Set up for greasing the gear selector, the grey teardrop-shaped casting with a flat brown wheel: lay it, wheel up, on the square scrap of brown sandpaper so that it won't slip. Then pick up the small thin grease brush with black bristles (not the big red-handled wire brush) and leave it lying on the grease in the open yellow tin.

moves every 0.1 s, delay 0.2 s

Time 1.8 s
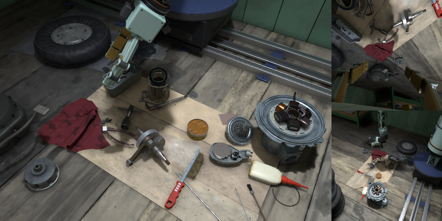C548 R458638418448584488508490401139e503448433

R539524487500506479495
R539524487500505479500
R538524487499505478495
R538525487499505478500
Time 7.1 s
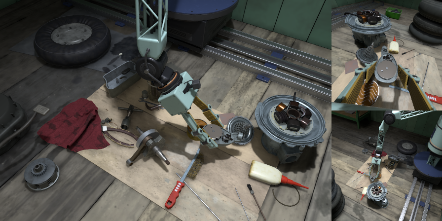C548 R538689404564572473463498407081e489512445

R503486552501502498500
R514488551502502498500
R525493547502503498500
R533499541501503499500
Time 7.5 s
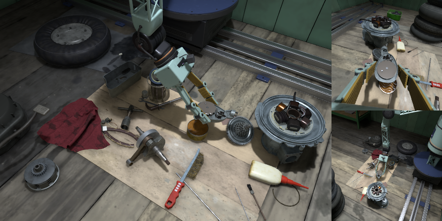C548 R538683426562572469457498410081e483505444

R539512532501502499500
R538524523501502498500
R529535513
R517538505
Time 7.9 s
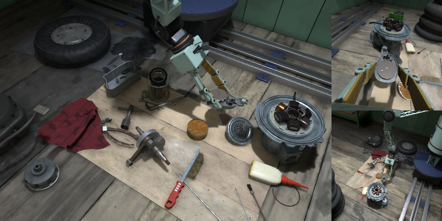C548 R554688441561572467453500412081e498512443

R507531502
R501520500499501501500
R499509500
hold
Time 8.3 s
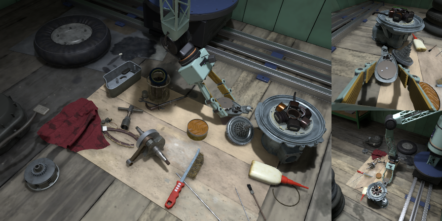C548 R559702442562571467453501412081e503526448

hold
hold
R500506500
R500512500
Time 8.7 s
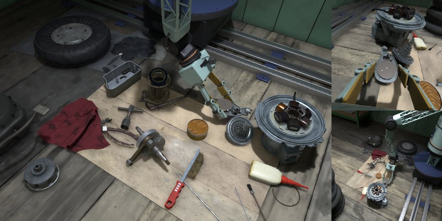C548 R559703442561572467453500412081e504526448

R500512500
R499507500
R500503500
hold
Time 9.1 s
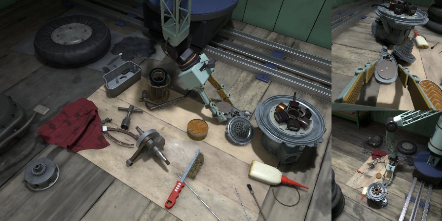C548 R559708442562571467453500412081e503531450

hold
R500501500500500500513
hold
hold
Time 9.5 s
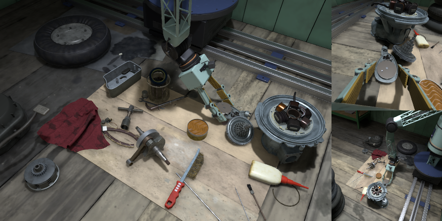C548 R559708442562571467453500412081e504531450

hold
hold
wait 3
R500489500
R500477499
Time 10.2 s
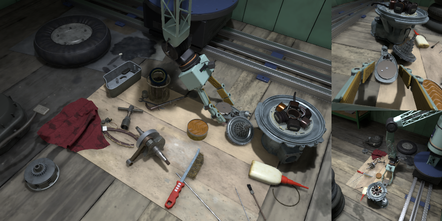C548 R559708442562571467453500412094e504531450

R501465493
R502459486
R502458476
R503463466501501499500
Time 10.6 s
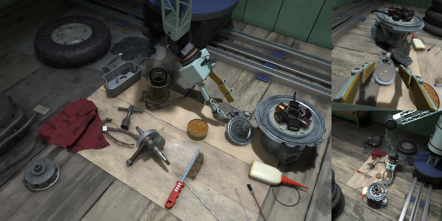C548 R559696440561572466452499412094e504518444

R502472458501505499500
R500479453501510500492
R498485450501514501500
R498489448501516502478
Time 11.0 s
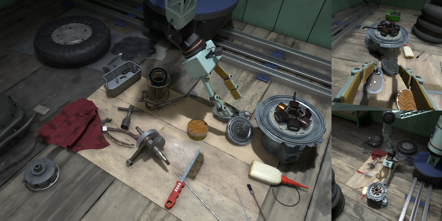C548 R560682425559572463447500415094e509503438

R499495449501518503500
R500497449501518503476
R502502449501518503500
R505505449501519503480
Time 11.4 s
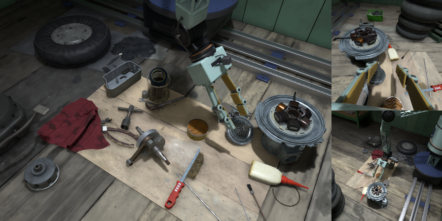C548 R559678402547575453428502430069e520497436

R508509450501518504500
R509512451501517504484
R512516453501517503500
R514519455501515503492
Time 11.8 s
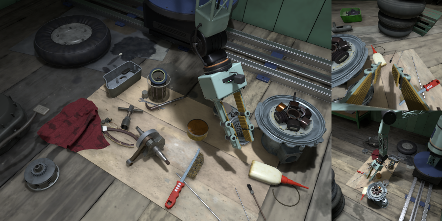C548 R561681380533577446413502450040e535499437

R515522457501514503500
R516525459500513503500
R516525464499510503500
R515524471499508502500
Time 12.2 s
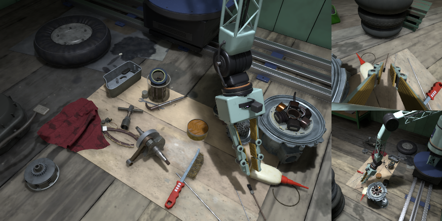C548 R567690360521580443405502469026e547512442

R511519481
R507513489498502501500
R503507496
hold
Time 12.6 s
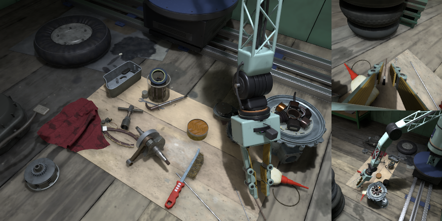C548 R573700348514581443403501477026e552526448

hold
hold
R502508497
R503515495
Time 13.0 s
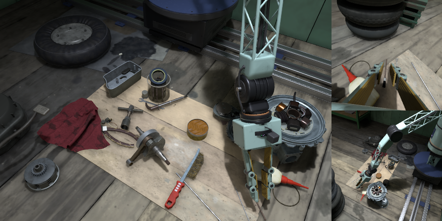C548 R573701348514580442403500478026e552527449

R502519496
R501516497
R500512499
R500507500
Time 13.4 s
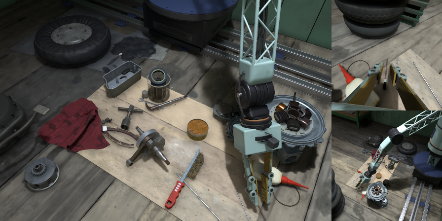C548 R574708346513581442403500478026e551539455

R499504500
hold
R500502500500500500474
hold
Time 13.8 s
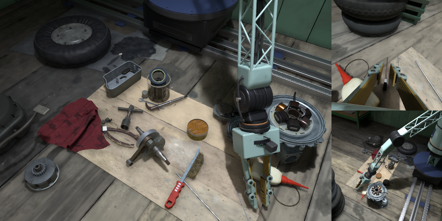C548 R574709346514580442403500478026e551541456

hold
hold
hold
hold
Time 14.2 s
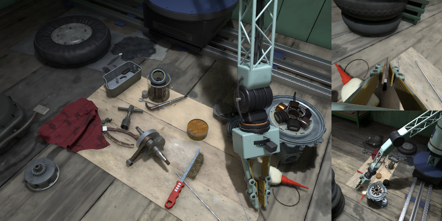C548 R574710346514580441403500478008e551542457

hold
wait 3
R497493505
R493484511500499500500
R487480521500498500500
